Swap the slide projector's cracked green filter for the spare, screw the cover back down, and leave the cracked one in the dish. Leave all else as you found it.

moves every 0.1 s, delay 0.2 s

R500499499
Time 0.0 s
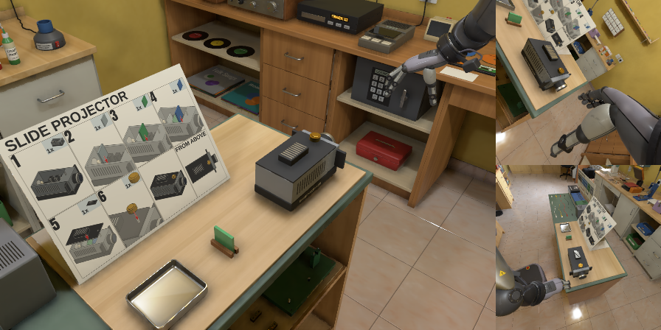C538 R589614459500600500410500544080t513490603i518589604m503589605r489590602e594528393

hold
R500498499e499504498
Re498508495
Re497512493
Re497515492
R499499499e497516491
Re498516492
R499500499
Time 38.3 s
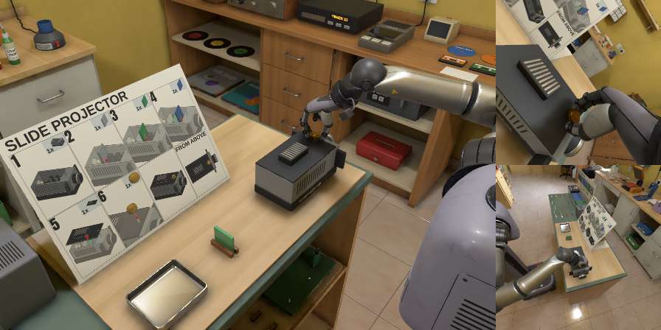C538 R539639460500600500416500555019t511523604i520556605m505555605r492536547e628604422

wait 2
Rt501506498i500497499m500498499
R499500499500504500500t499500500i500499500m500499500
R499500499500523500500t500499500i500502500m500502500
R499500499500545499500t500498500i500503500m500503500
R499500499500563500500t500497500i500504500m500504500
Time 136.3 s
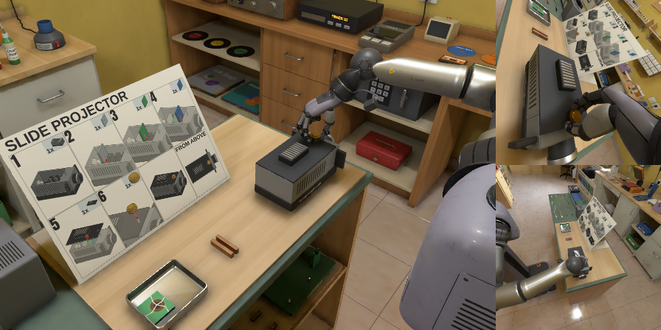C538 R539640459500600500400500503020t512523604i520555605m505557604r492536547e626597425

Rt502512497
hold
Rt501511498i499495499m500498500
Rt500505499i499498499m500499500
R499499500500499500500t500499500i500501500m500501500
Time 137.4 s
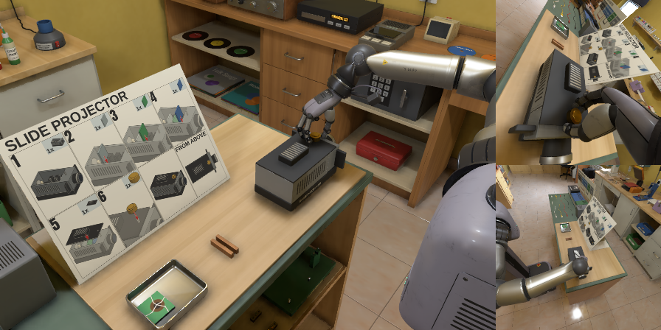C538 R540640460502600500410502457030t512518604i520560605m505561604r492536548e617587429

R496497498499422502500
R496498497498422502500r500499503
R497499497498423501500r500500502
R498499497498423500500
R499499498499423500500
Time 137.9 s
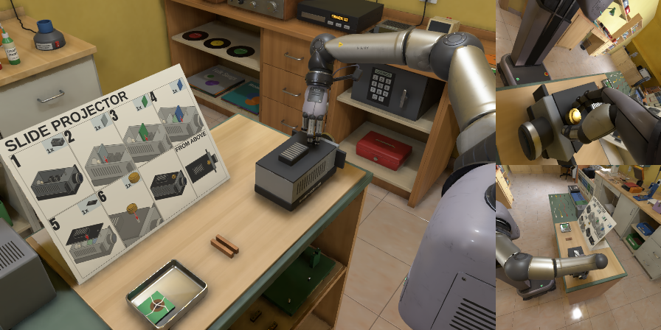C538 R539640460500600501490501401035t512516604i520563605m506563605r492534555e590579434

R500499499500423500500
R500499499500423500500
R500499499500423499500
R500498499500423499500
R500498499500423499500
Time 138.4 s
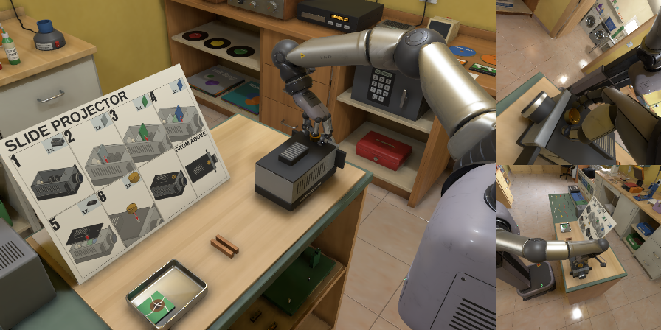C538 R538640460499600500580501439035t512515604i520563605m506563605r492534555e577576433

R500498499500423499500
R500499499500423500500
R500499499500423500500
R500499498500423500500
R500498498500423500500
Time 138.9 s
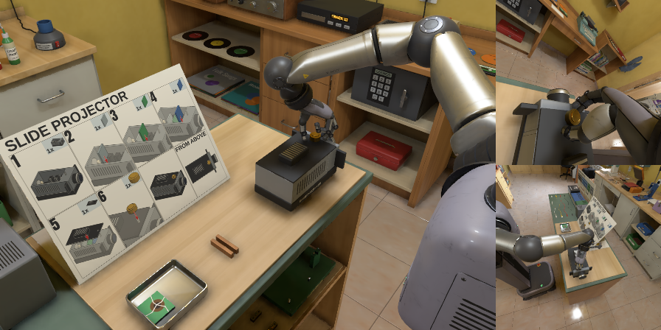C538 R539640460500600500593501537035t512515604i520563605m506563605r492534555e584570432

R499498498500423500500
R499499498500423500500
R499499497501423500500
R499499497501423500500
R498499497501423500500t500502500i500499500m500498500e564586479
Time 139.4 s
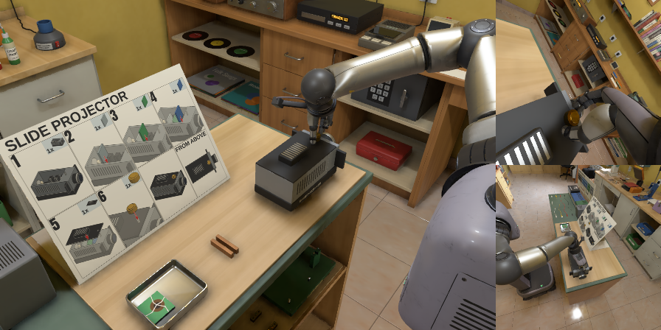C538 R539640460500600498517502599035t512515604i520563605m506563605r492534555e609575431

R497500497501422500500t500505500i500490500m500495500
R498500499502423501500m500495500e532564477
R499499500502439502500t500505500i499495500m500495500
R501499501503462502500t500504500i499500500m500495500
R501499501502497501500t500504500m500499500
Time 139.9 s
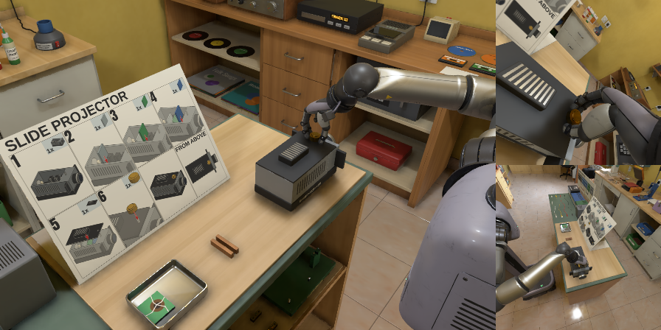C538 R538640459501600498426502567024t512520605i520555606m506558605r492534555e627602423

R500499500501531500500t500502499i500497499m500499499
R500499499500556499500t501506498i500494498m500496498r500500499
R499499499501570500500t501511497i499491498m499494498r500500497
R499499499501575500500m499494498
R500499500502577500500r500500498
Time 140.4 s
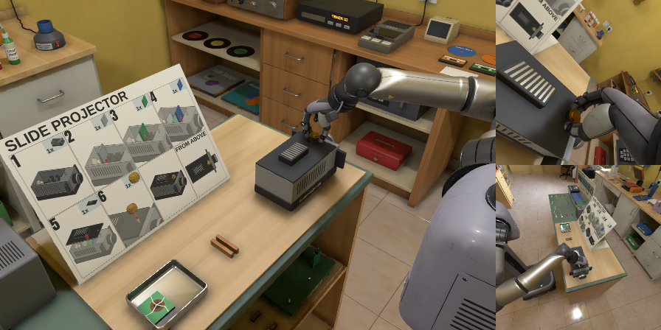C538 R538640459501600498451502587020t512523604i520555605m506557605r492534554e624596426

R501499500502578500500m500493498r500500498
R501499500503578499500m500494498r500500498
R501499499502578499500r500500498
R500499498502577499500
R500499498501577499500t500512497m500496499r500500498
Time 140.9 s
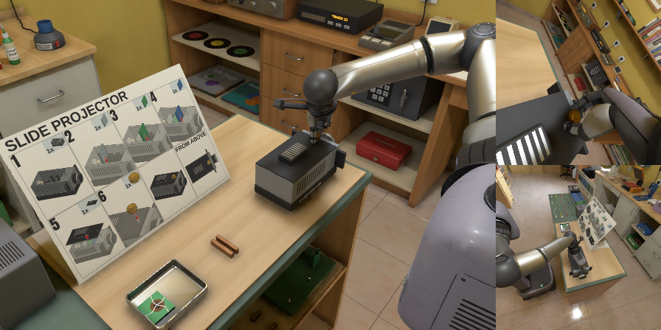C538 R539640460500600499549501587020t513522604i520554605m505555605r492534550e599571432

R500499497501577499500
R500499497500577500500e456502498
R500499497500578500500r500501499
R499498497500577500500
R499498498500577500500
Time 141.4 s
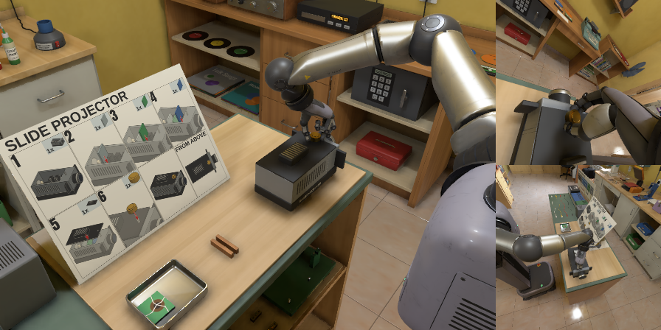C538 R539640460500600500600500503020t512522604i520554605m505555605r492534548e579570431

R499499498500577500500r500501499
R499499498500577500500
R499499498500577500500
R499499498500577500500
R499499498500577500500
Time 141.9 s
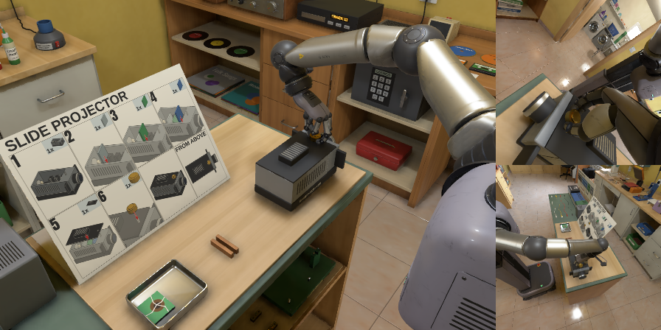C538 R539640460500600500554501416020t512522604i520554605m505556605r492536547e578576433

R499499499499577500500
R499499499499577500500
R499499499499578500500t500508498i499495499m500497499
R500499499499578500500
R500499499499578500500t501509498i499494498m500495498
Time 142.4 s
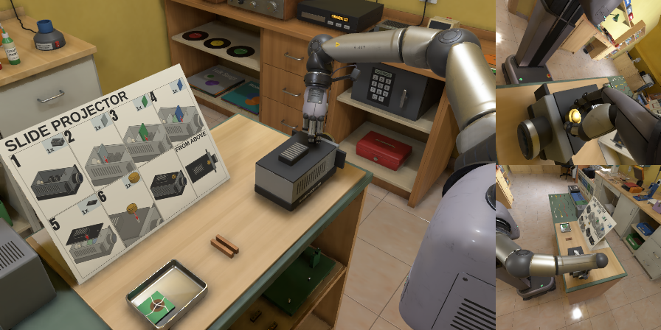C538 R539640460501600501456501410020t512523604i520554606m505556605r492536547e598578433

R499500499500577501500t501510498i498493498m500494498
R498500498500576502500i498492497m500492497e559565477
R497499499500561503500t502508498
R497498500501539503500
Rt503510497i499494498m499494498
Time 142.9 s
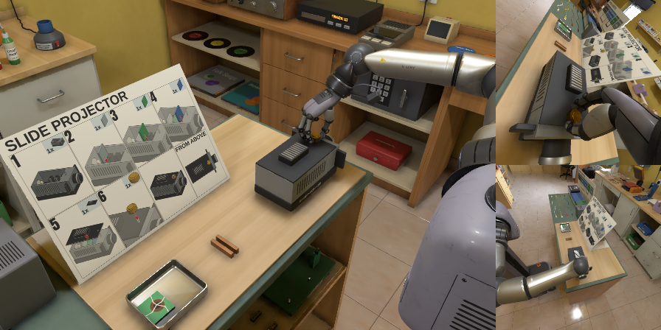C538 R539640459502600499401501488019t511523604i520554605m506557605r492536547e624594426

Rt502508498i499496499m499496499
Rt501507498
R500499501500501500500t501508498m500497499
Rt500509498m500496499
hold
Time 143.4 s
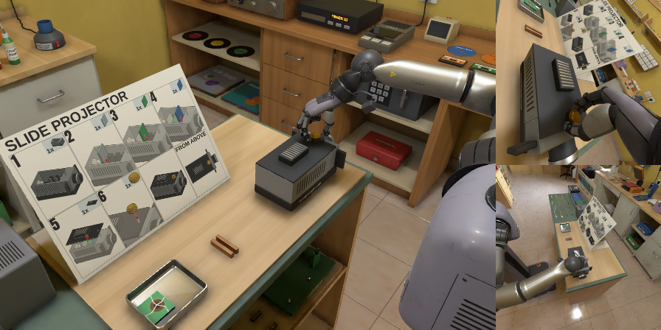C538 R539640459500600500400500505020t513522604i519554605m505556605r492536547e626598424

Rt500504499i500498499m500498499
R500499500500499500500t500499500i500501500m500501500
R500500500500483499500t500498500i500502500m500502500
R500500499500461499500t500497500i500503500m500503500
R501500500500441499500t500496500i500504500m500504500
R500499500500430500500t500495500i500507500m500505500r500499503
R498497500500426502500i500506500m500504500r500498505
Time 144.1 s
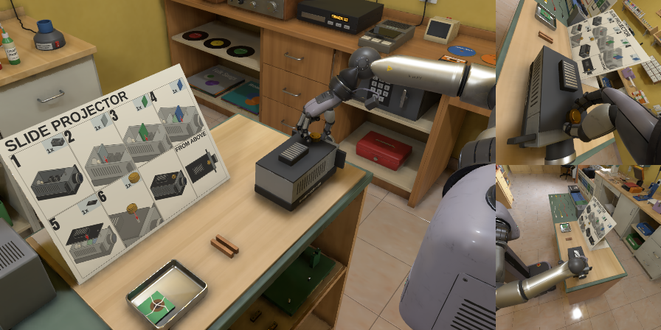C538 R539640459502600500403502475027t513519604i520558605m505560605r492536547e621591427

R496497499499424503500m500503500r500498505
R495498498499423503500i500501500m500502500r500499505
R495498497498423502500m500501500
R496499497498423501500
R497499497499423500500m500499500r500500501
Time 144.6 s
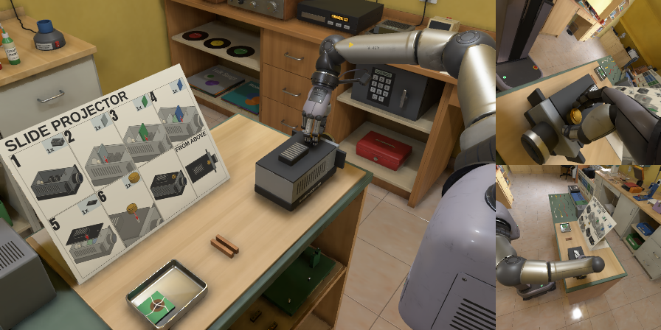C538 R539640460501600501469501405036t513515604i520564605m505564605r492534554e595577434

R499499498499423500500
R499499498499423500500
R500499499499423499500
R500498499500423499500
R500498499500424499500
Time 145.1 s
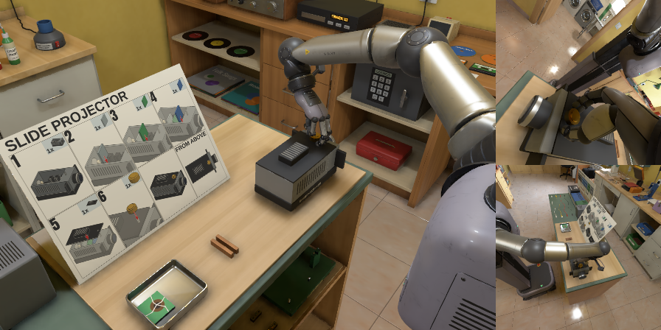C538 R538640460499600500565500424036t513515604i520564605m505563605r492534555e577576433

R500498499500424500500
R500498499500424500500
R500499499500423500500
R500499499500423500500
R500499498500423500500
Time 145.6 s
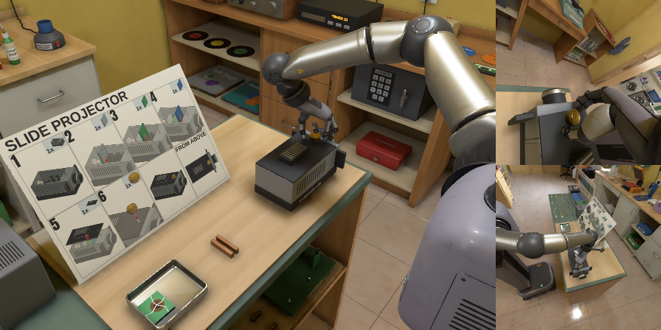C538 R539640460500600500599500515036t513515604i520564605m505563605r492534555e580569431

R500498498500424500500
R499498498500424500500
R499499498501423500500
R499499498501423500500t500501500i500499500m500499500
R499499497501424500500t500510500i500490500m500490500
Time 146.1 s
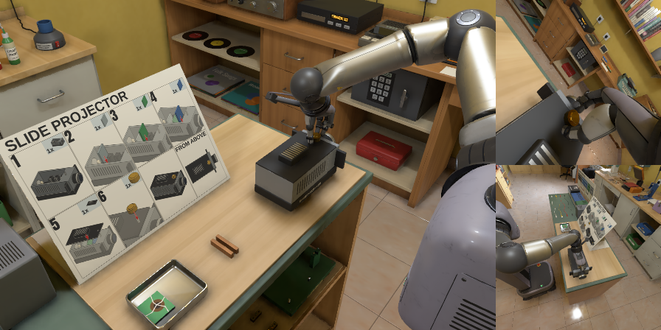C538 R539640460500600499539501592036t513515604i520564605m505563605r492534555e601569431

R497500496501426500500t500503500i500499500m500499500e568594483
R496500496501439500500t500501500i500498500m500498500e548587482
R497500498502460500500t500499500i500497500m500497500e526557486
R500500500502492500500t500506499i500495499m500495499
R501500500501526500500t500503500i500497500m500497500
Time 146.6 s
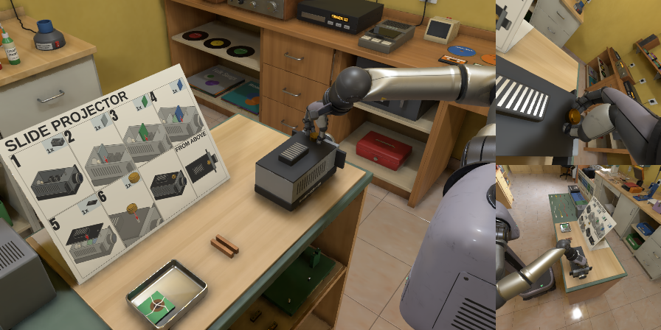C538 R538640459500600499453501588027t513519604i520559605m505558605r492534555e624596426

R500500499500552500500t500504500m500501500e460439518
R500499500500567500500t500503499i500498499m500497499
R499499500501574499500t501509498i499494499m500494498r500500498
R498499499502576499500t502514496i498491498m500492497
R497499499502577499500m500495498r500500497
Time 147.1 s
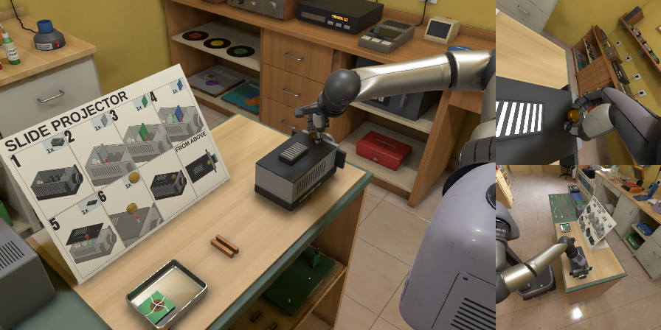C538 R539640460500600498509502600020t512522604i520556605m505555605r492534555e611578430

R497499499502577499500t503516496i499492498m500495499
R498499499501577500500t504516496r500500498
R498499499501577500500r500500498
R498499499501577500500t506516496r500500498e455503498
R498499499500577499500
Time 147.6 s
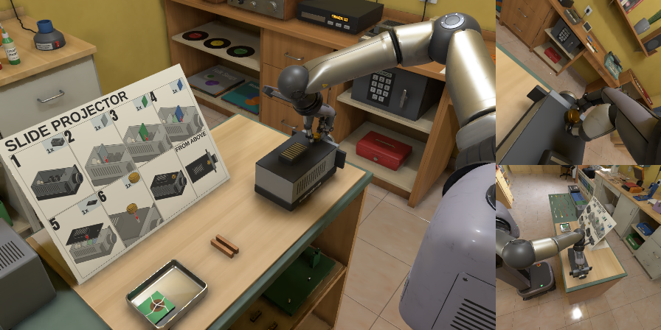C538 R539640460500600499589501545019t510523604i520555605m505554605r492534551e586570432

R499499500500577500500r500500498
R499499500500578500500
R500499501500578500500
R500499501500578500500t505515496r500501499
R500499501500577500500
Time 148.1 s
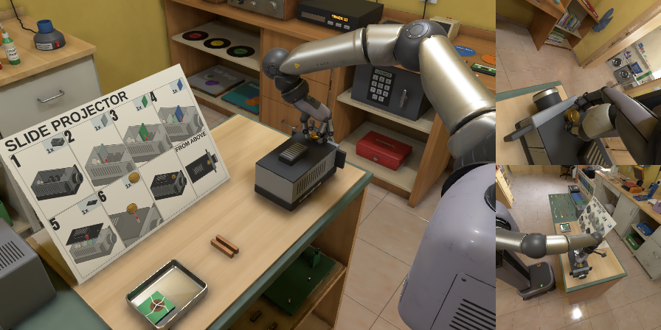C538 R538640459500600500585500447019t512523604i520555605m505554605r492534548e576574432

R501499500500577500500
R502499500500578500500
R502499500500578501500r500501499
R502499500500578501500
R502499499499578501500
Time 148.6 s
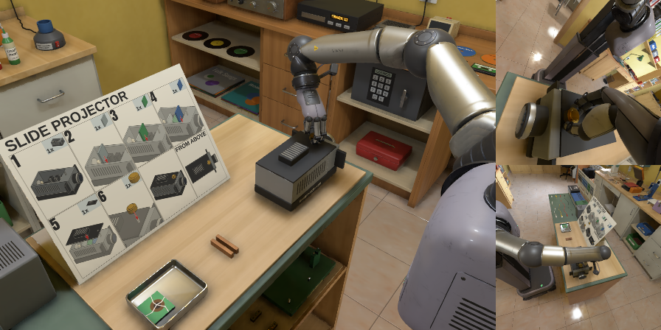C538 R538640460501600501500501400019t512523604i520555605m505553605r492535548e586577434

R503499499499578501500
R503499499499578501500
R502500498500578502500
R500500497500578502500t507513496i498490497m499492497r499501500
R498499497500565504500
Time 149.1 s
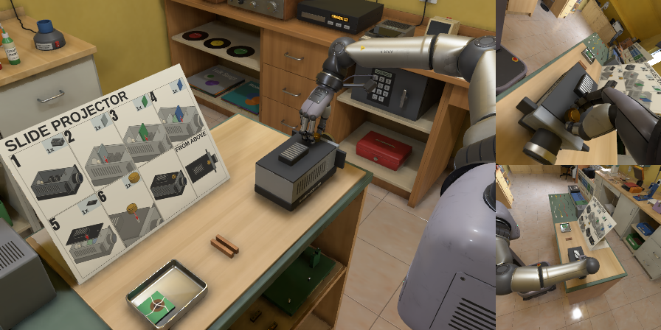C538 R539640460503600501414503449019t510525604i520557606m505557606r492536547e614583430

R498499497500544504500t508512496m499489496
hold
hold
hold
Rt504514496i499493498m501491497
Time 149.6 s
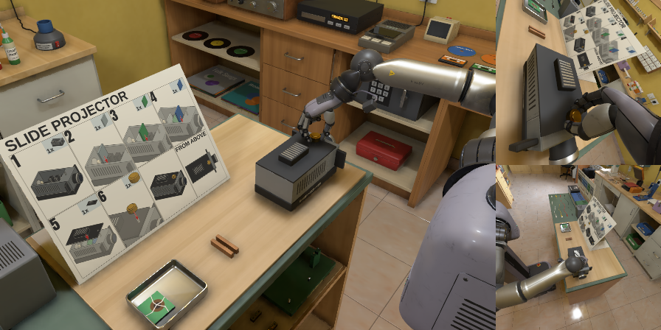C538 R539640459501600499400501504019t513523604i520554605m504556605r491536547e626599424

hold
R499499500
Rt502507498i499497499m500495498
Rt499500500i499500500m499500500
Rt500499500i500502500m499501500
Rt500498500i500503500m499503500
Rt501497500i500504500m500504500
Rt500493500i500508500m500508500r500499502
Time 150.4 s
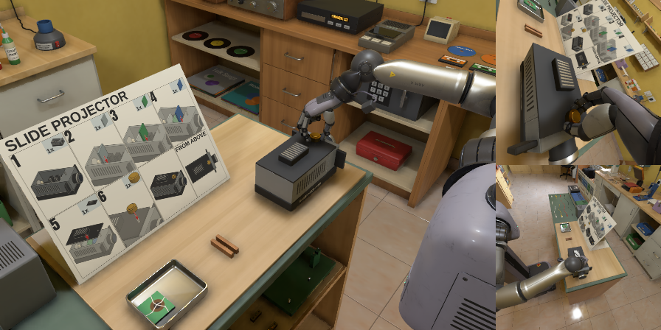C538 R539640460500600500400500505023t513521604i520556605m504557606r491536547e626599424

R500495499t500488500i500513500m501512500r500499504
R500486499r500499504
R500473499r501499505
R499460499
R499455499r500499504
